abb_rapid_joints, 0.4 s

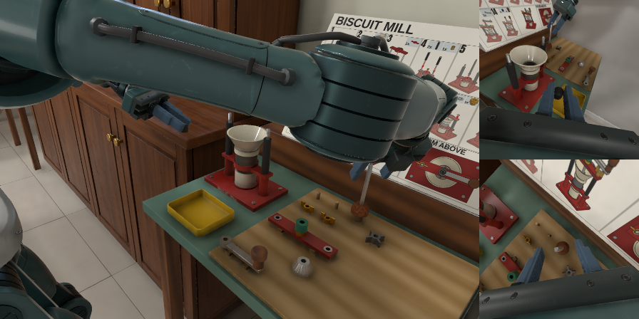R joints 70 59 -81 65 -72 59 -54, 573 -397 129, 30 37 -88, 78 -63 0, 55. L joints 47 42 -76 121 -130 26 6, 386 -39 179, 28 -86 -42, -95 -32 1, 17. Torso joints 459. Base. Camera -46 -604 466, 66 59 -47, 68 -73 3
T_ROB_R: MoveAbsJ [69.9,59.0,-81.3,65.0,-72.4,59.0,-54.1], vmax, fine, tool0;
T_ROB_R: g_MoveTo 54.5;
T_ROB_L: MoveAbsJ [46.8,42.4,-76.4,120.9,-130.2,26.4,6.0], vmax, fine, tool0;
T_ROB_L: g_MoveTo 16.9;
Set_torso [459.4];
Set_base [0.0,0.0,0.0];

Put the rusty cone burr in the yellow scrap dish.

T_ROB_R: MoveAbsJ [61.7,53.4,-80.5,56.2,-69.6,53.0,-62.0], vmax, fine, tool0;
T_ROB_L: g_MoveTo 0.3;
Set_base [0.1,0.0,0.0];
